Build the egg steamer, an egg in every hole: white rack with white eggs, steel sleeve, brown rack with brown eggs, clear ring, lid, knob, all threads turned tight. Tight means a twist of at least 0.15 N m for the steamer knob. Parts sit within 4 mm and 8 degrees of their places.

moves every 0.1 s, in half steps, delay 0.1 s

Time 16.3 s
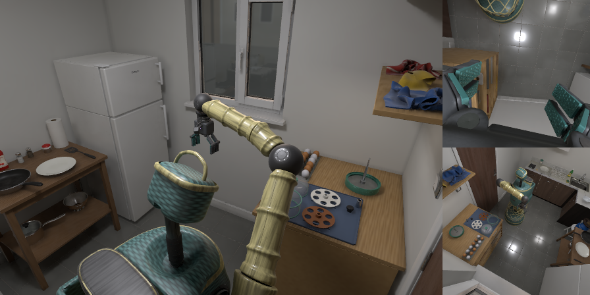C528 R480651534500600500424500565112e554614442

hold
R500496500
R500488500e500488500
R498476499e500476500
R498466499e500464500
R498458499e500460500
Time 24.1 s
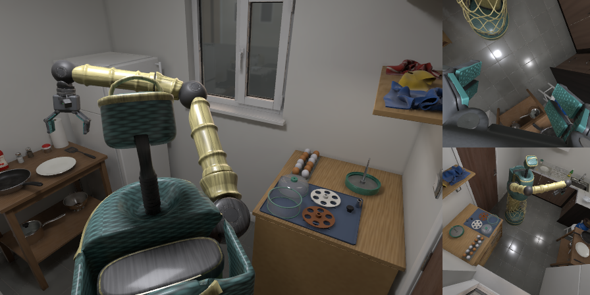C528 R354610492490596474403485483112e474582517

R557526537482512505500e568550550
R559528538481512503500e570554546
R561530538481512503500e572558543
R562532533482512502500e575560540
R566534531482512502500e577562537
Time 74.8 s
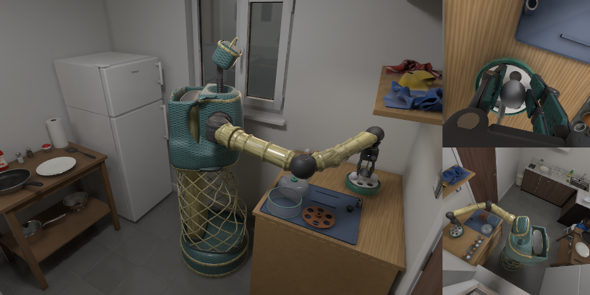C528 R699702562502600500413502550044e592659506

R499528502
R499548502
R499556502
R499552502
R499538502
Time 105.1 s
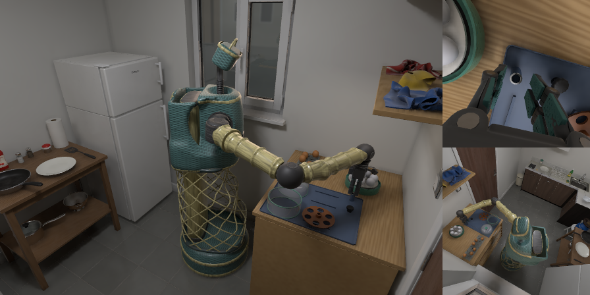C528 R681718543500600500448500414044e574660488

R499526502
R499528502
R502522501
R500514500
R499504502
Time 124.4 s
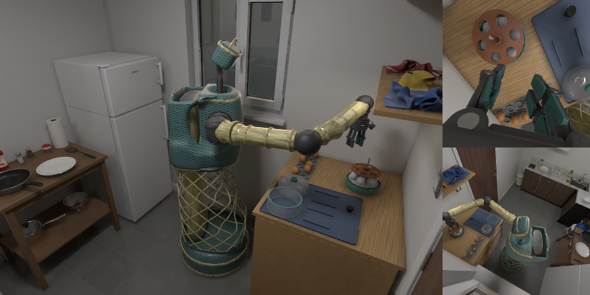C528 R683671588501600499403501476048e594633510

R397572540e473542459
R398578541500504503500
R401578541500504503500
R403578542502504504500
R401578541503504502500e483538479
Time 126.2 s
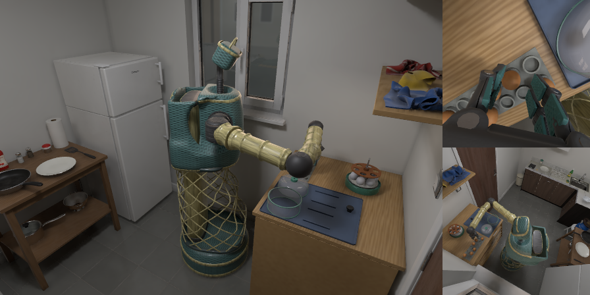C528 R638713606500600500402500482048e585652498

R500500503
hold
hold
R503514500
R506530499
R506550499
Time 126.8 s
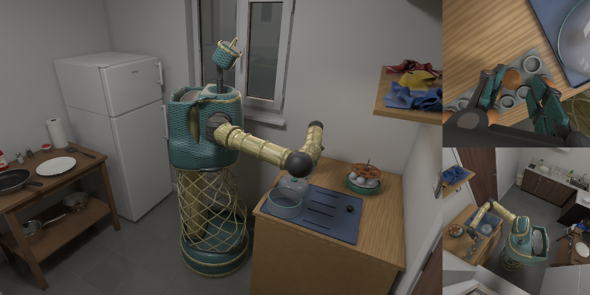C528 R639715606500600500402500482048e586654499

R504558501e502532504
R502548501500500500500e500534503
R499532502e500522503
R499514502e500504500
hold
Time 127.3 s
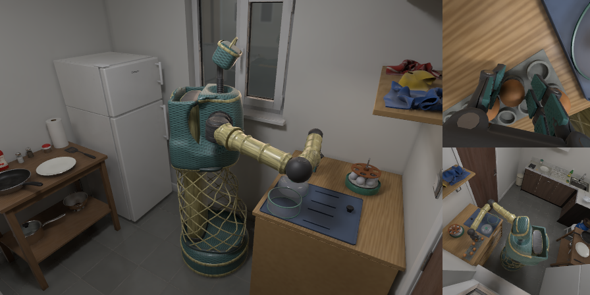C528 R639727606500600500402500482048e586660499

hold
R500500500
R500500500500500500493
hold
hold
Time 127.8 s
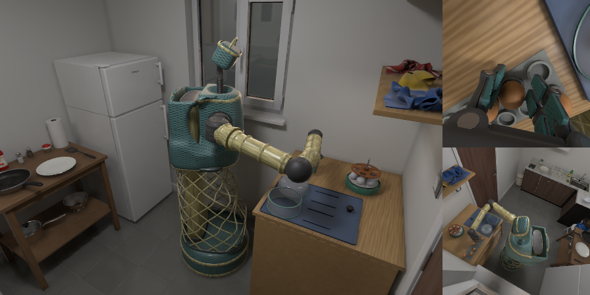C528 R639727606500600500402500482044e586659499

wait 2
R500500500500500500497
R500500500500500500497
R500500500500500500497
R499500502500500500497
R499500502500500500497
hold
R500494500
R500482500
R508466496500504500497
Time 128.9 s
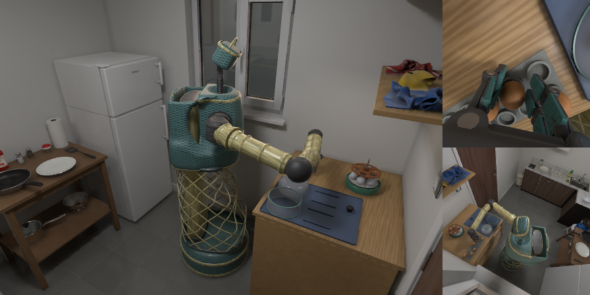C528 R639724606500600500402500483044e586658499

R519450487500508500497
R543444469502514501497e493480493
R569446450503522500497
R582452438504528501500
R587452434503530500500
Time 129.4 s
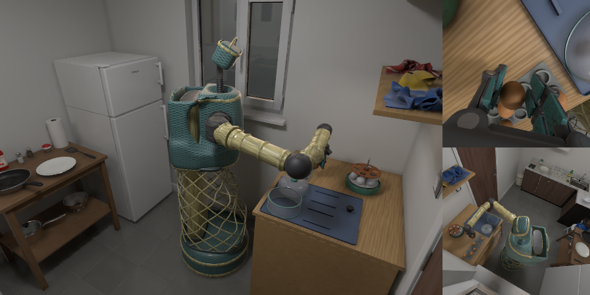C528 R653712596499600503400499498044e584652497

R587450434502528497500e497482498
R586450436502528497500e498484499
R586452436504530498500e503486502
R589450435502530497500e507482507
R586454436501530498500
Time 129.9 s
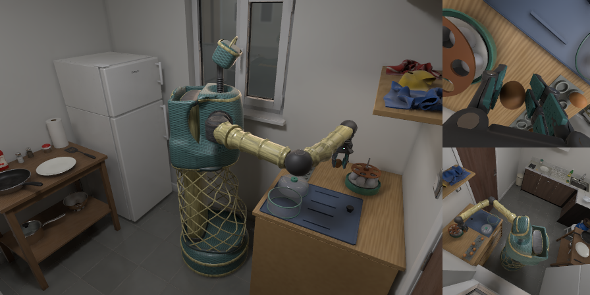C528 R676698578501600506403500526044e584647497

R586454436502530497500
R583452441502528497497
R570460449501524496500
R553470462500518497500
R534480475500512497500e508496510
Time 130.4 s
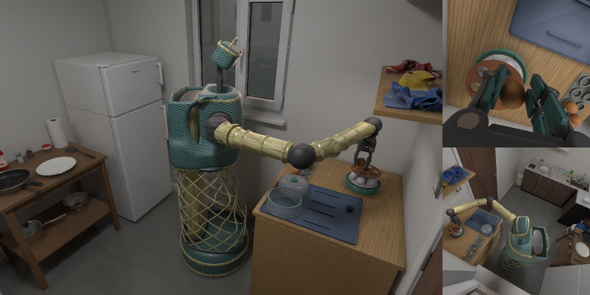C528 R696687562504600508412500548044e588642502

R519490487e504500505
Re503504502
hold
hold
hold
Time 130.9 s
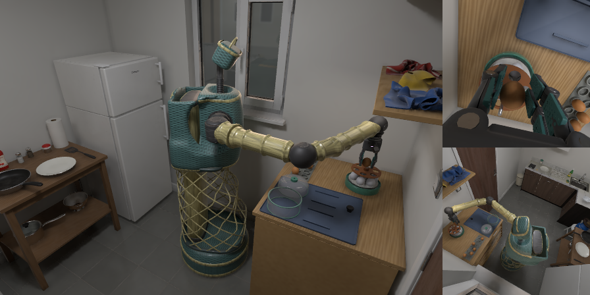C528 R698686561505600507413501549044e589643502

R499514502501504498500
R499530504505506496500
R498550506505506496500
R498560503
R499552502
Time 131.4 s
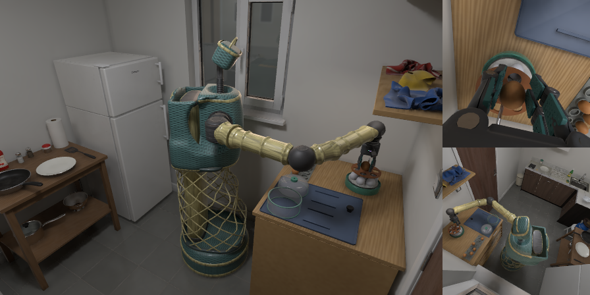C528 R698696561507599509415502553044e588647501

R500534500
R497522500
R497516500500500500510
hold
hold
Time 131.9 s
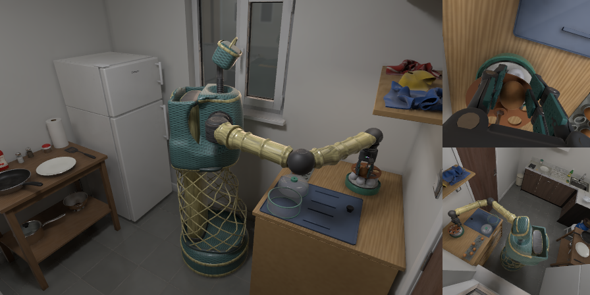C528 R698702561507599509415501553054e587650500

hold
hold
hold
hold
R500486500
R498468499
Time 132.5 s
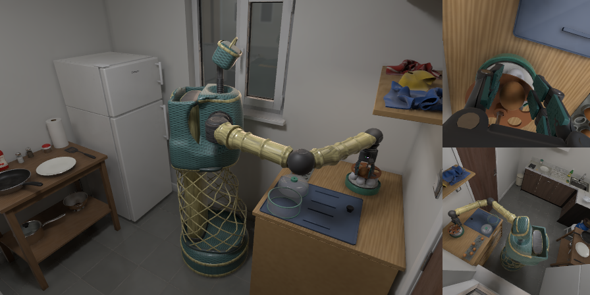C528 R698701561507599509415501553054e587649500

R493438500500498500500e497478498
R482420505499490502500e497474498
R460432536497466500500
R439462570496440502500
R429508592495426504500
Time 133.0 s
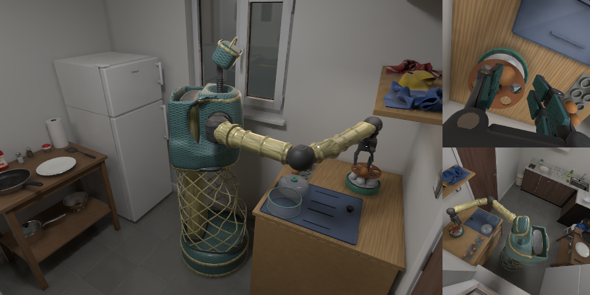C528 R690686568505599509405502531054e586643499

R429536599495422504500
R429552599496422502500e516524516
R427554598496422502494e517530517
R424552598494422501500e523528523
R427548601496422499500
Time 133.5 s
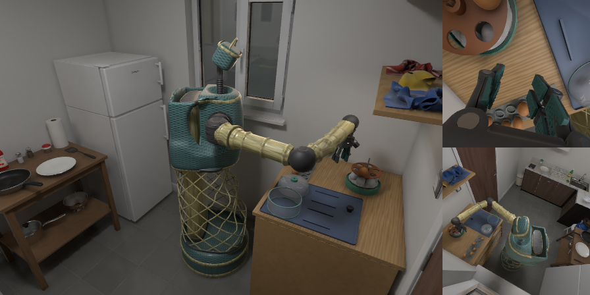C528 R669699597499600504412501453048e590648503

R427554601496422499500
R431548596497422498500
R436546585497430498500e529522532
R445538576498440499500e524526532
R461528553500458500500
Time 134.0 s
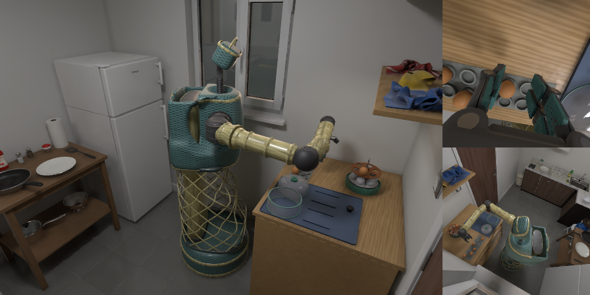C528 R654711618499600500453499412048e598653512

R477516533501474498500
R488508514
hold
hold
hold
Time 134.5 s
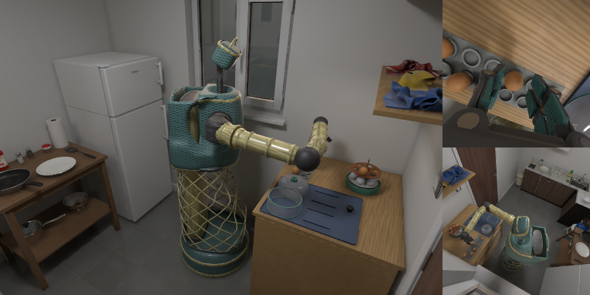C528 R651713622500600500464500407048e599654514

R499514502
R499530502
R500550500
R500558500
R498548499500498500500
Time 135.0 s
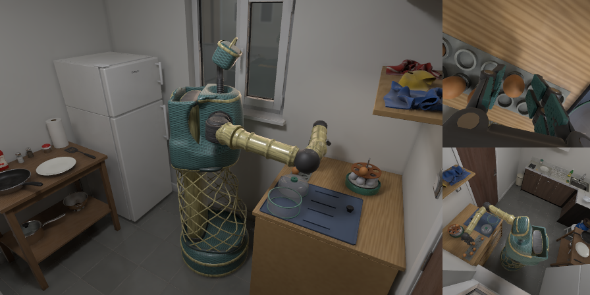C528 R651722622500600500464500407048e599659514

R497530500e499524502
R500514500500500500500e498514499
hold
hold
R499498502
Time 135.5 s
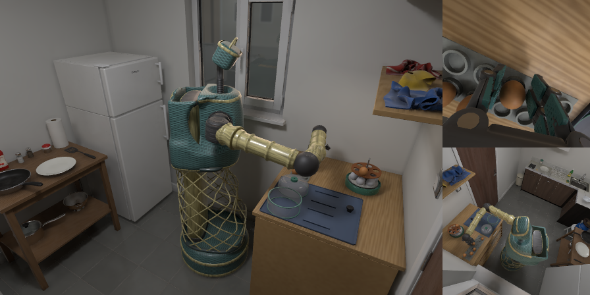C528 R651727622500600500464500407048e599661514

hold
hold
R500500500500500500493
hold
hold
hold
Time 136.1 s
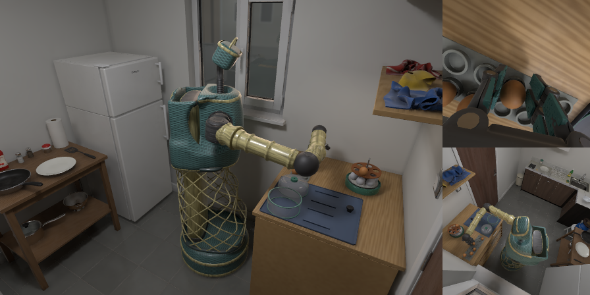C528 R650727622500600500464500407043e599661514

hold
R499500502500500500497
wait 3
R500486500
R504472498
R520454492500492500500
R540446484500482500500
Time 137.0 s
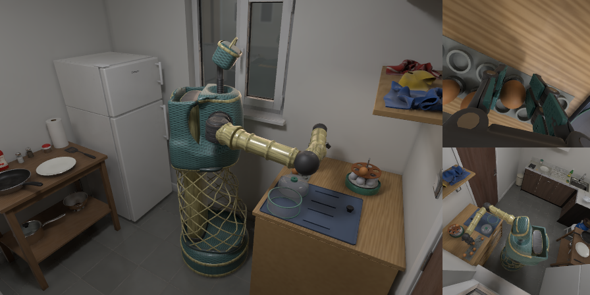C528 R653720621500600500468500405043e599658514

R571446471500470500500e503474502
R596448460502460501500e508482510
R605450454502454501500e511480515
R605450454500454500500e512472518
R604452456500454500500e518480527
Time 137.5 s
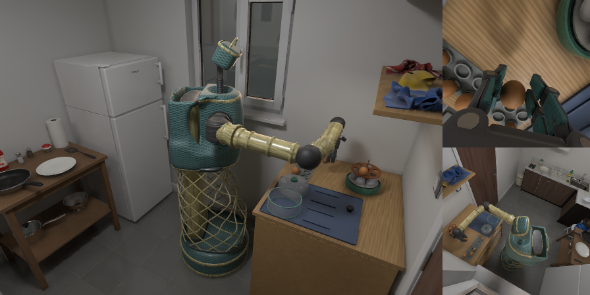C528 R676707611498600501502501400043e601651517

R606450457501454498500
R607452455501454498500
R607452455500454500500
R606450457500454500500
R603452457500454500500e530482562
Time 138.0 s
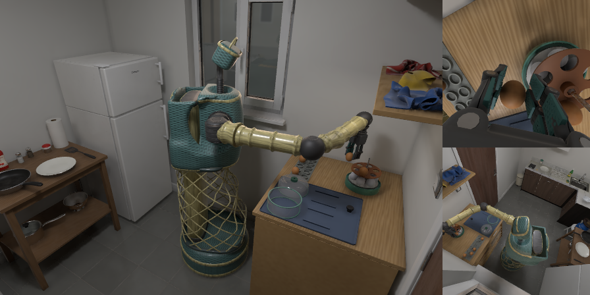C528 R707692597496600502548504412043e608645529

R593456460498460499500
R579466467498466499500
R558474477498476499500
R534484487498486499500
R515492493500492497500
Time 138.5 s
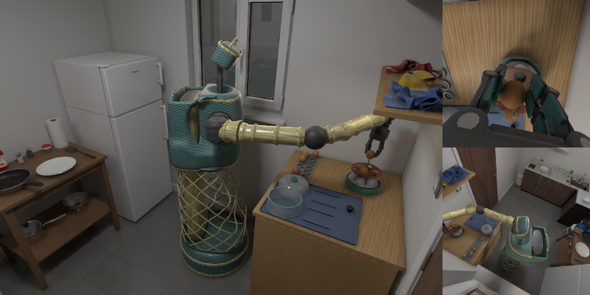C528 R723685590495600502567505426043e615641544

hold
R500500500498500499500
hold
R500500503
R500508500
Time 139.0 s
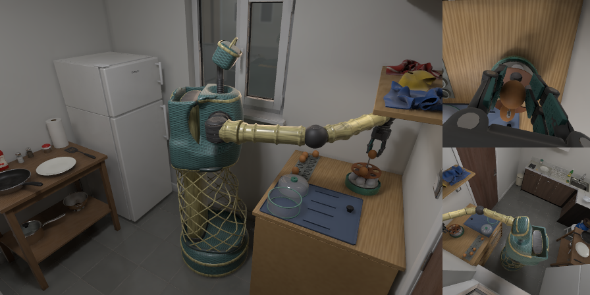C528 R724685590495600501568504427043e615640545

R500522497
R500540497
R498550499
R498550499
R500542500
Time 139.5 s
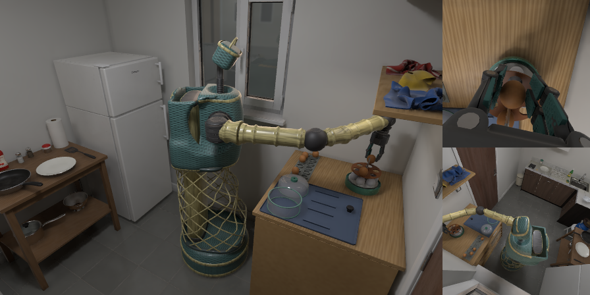C528 R723696589495600501568504427043e615645543

R499528502
R498516503
R499512502
R499510502502500501510
R500506500
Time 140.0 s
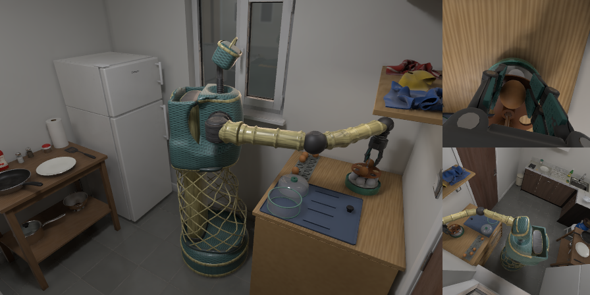C528 R723701590495600502568505427053e615648543

R500502500
hold
hold
hold
R500486500
R502468501
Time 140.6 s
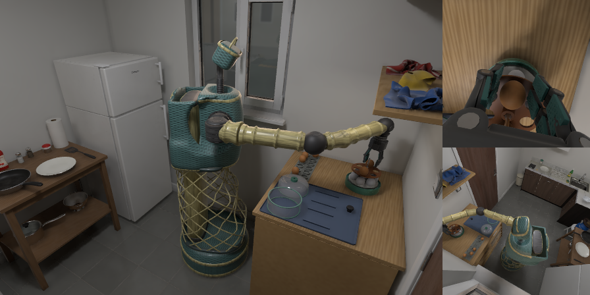C528 R723701589495600502568505427054e615648543

R500442503
R494424508
R471424531498504499500
R443448558498508499500e488482472
R424486574498510499500
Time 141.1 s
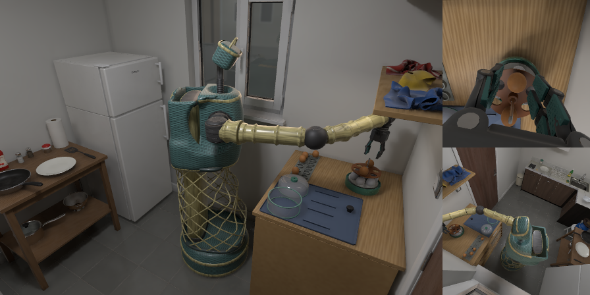C528 R717684596496600501566503425054e614640541

R416522578500512500500
R413540583502512501500
R413542583502512501500
R412540585500510500500
R411540582500510500500e499526494
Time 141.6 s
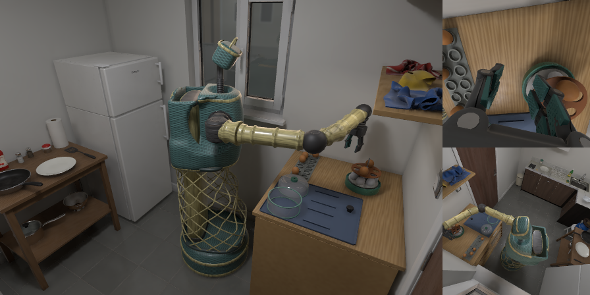C528 R697691616497600501558502419054e611644534

R411542582500512500500
R413544583502512501494
R413540583503512500500
R413542583500512500500e509522518
R413542583500510500500
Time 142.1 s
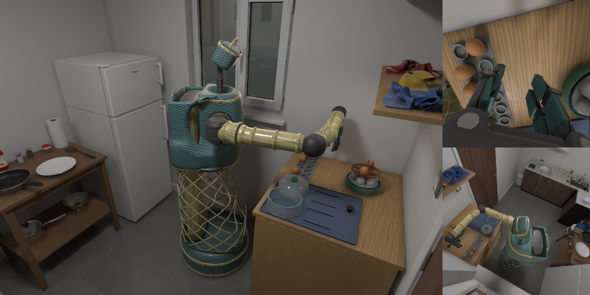C528 R674702638499600501549501413048e612649536

R414540581500510500500
R424534571500510500500e514520532
R435528562500508500500
R455522544502506501500
R472514527502504501500
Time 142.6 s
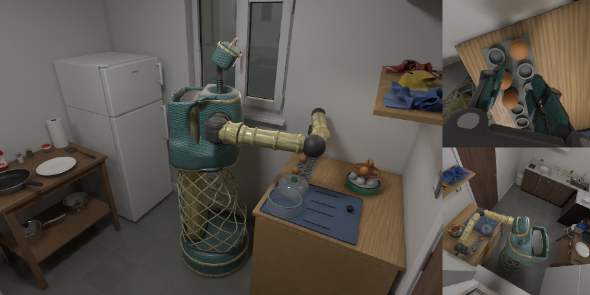C528 R654712658500600500541500409048e615653544

R488506511
R496500502
hold
hold
R501514498
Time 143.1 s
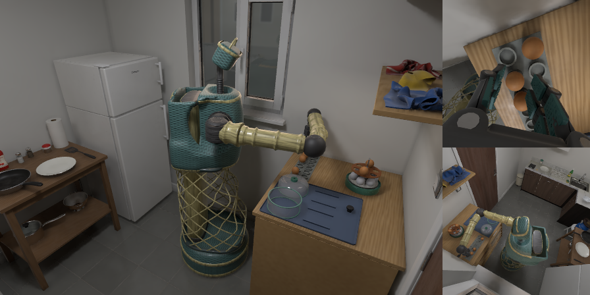C528 R652713659500600500541500409048e616654545

R502532497
R502550497e498532499
R501558498e499536502
R498550499e499528502
R497532500e498518499
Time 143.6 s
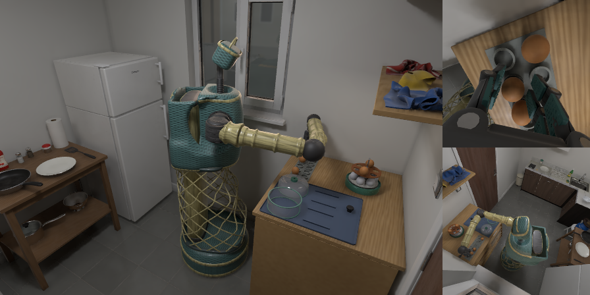C528 R652725659499600500541500409048e615660545

R497514500
hold
hold
R502498501500500500493
hold
hold
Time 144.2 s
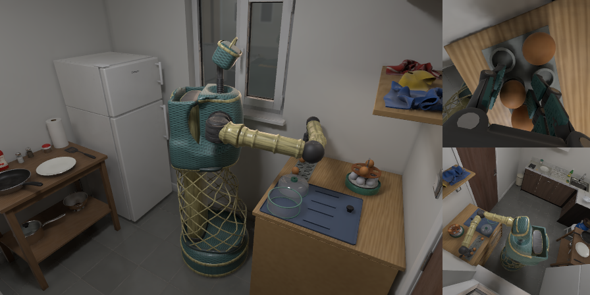C528 R652727659499600500541501409044e615662545

hold
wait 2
R500486500
R502470497
R517454483500504500500
R537446465500510500500
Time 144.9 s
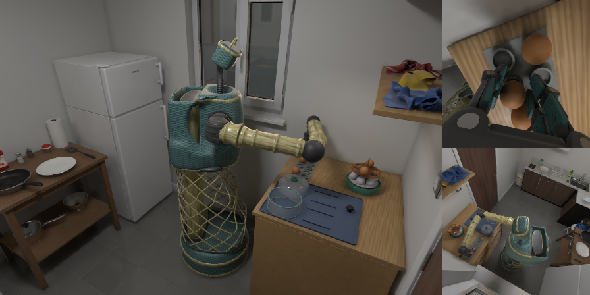C528 R653722658500600500541500409044e615658543

R561446440500514500500e489474470
R579450421500518500500
R587454414500522500500
R587454414498522499500e486480468
R587452417498520499500
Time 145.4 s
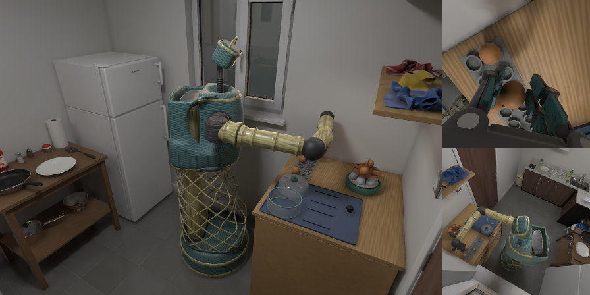C528 R671709639499600501525501403044e611651534

R587452417498520499500
R588450415500520497500
R586452416500522497500
R586452416498522499500e497482498
R588452415498520499500
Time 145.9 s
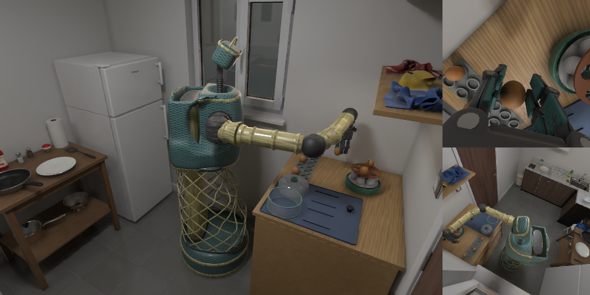C528 R697694614500600501504501400044e609645531

R587452417500520497500
R586450416500522497500
R581450412498522499500
R577448410498522499500
R570446407498524496500
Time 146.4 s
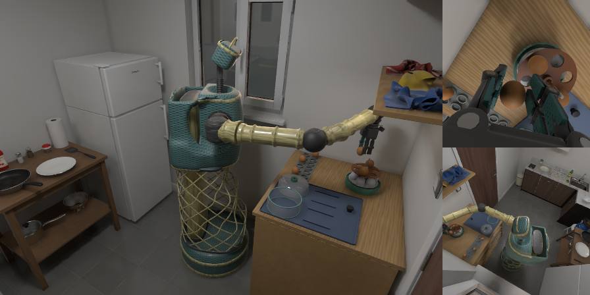C528 R717682592500600501486501401044e612638537

R558452406498526496500
R538494421498522499500
R521542446498514499500
R509558472
R504540491498502499500
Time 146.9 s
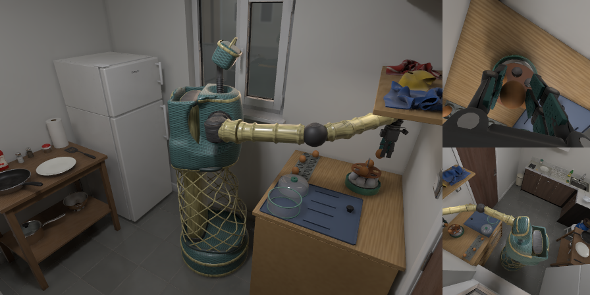C528 R728681572501600501469501405044e612638539

R499516502
hold
R499500502
hold
hold
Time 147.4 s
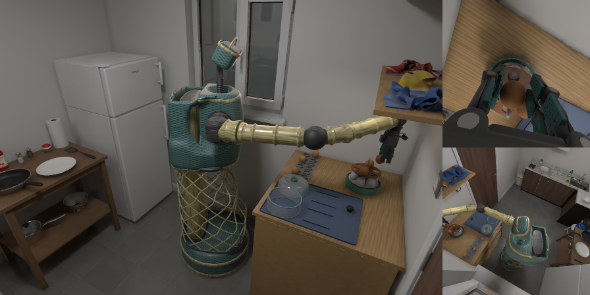C528 R728685571502600501468501405044e612639538

hold
hold
R498498503
hold
hold
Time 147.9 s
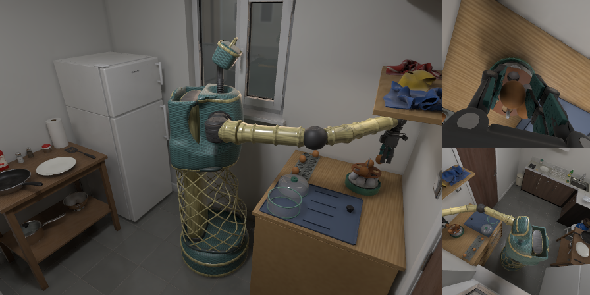C528 R728685571502600500468501405044e612639538

hold
R500510503
R500524503e503522500
R502544501e498530496
R500556500
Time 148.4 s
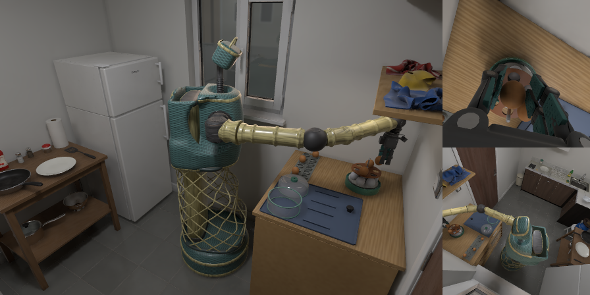C528 R729692572502600500468501405044e612643538

R499554502
R499540502
R499528502
R500516500500500500510
R500506500
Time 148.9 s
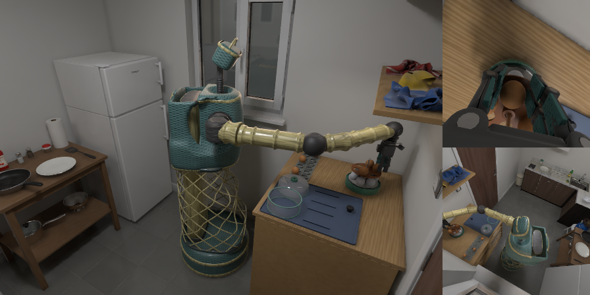C528 R728701572501600501468501405045e612648537

hold
R499500502
hold
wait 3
R500486500
R499468502
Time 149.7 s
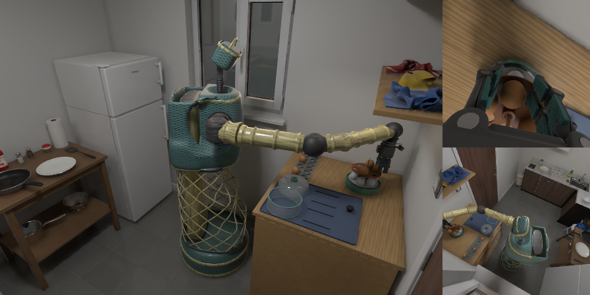C528 R728701572501600501468501405054e612647537

R498440503
R496420512500498500500
R495426545500492500500
R491452584500486500500
R473494605499482502500
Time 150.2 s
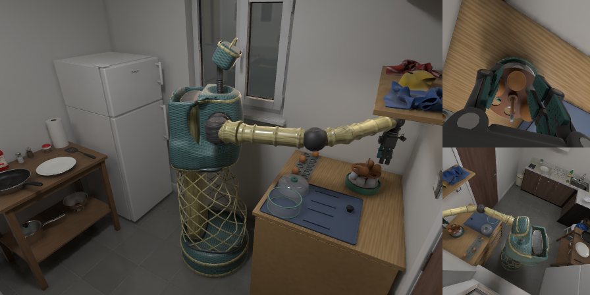C528 R728685578502600501472501404054e613639541

R453526606499480502500e501518498
R430538593500480500500
R414536581502484501500
R401532575502486501500
R395530571502486501500
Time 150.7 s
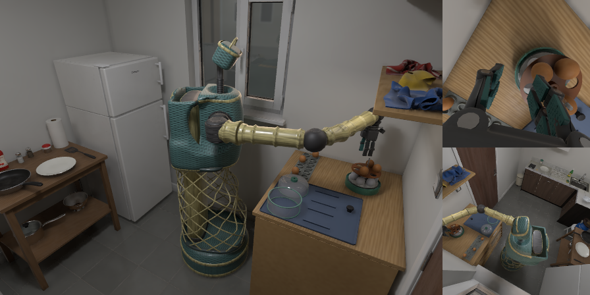C528 R711691604501600500488500401054e611643535

R393530567500486503500e484520464
R392530564500486503500e486522471
R391530565502486504500e489516478
R389528564502488504494e491518482
R389526564500488503500
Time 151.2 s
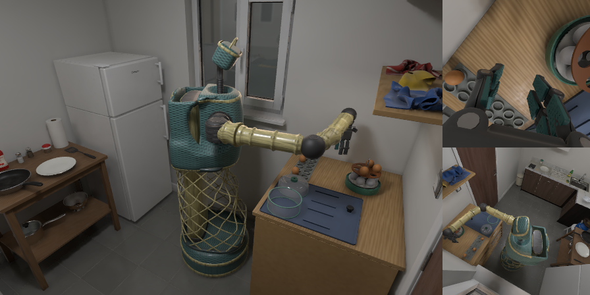C528 R683699622501600500501500400054e607647527

R392526564500486503500
R392530564500486503500e502514504
R395528563500488503500
R405530556500488503500e508522513
R421528547502490501500
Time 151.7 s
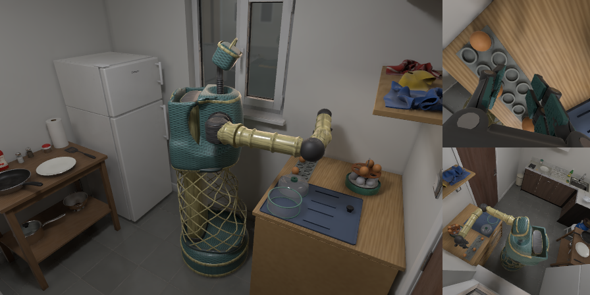C528 R655706639500600500513500401048e608651529

R447532531502494501500
R473528515
R492514504
R499504502
hold
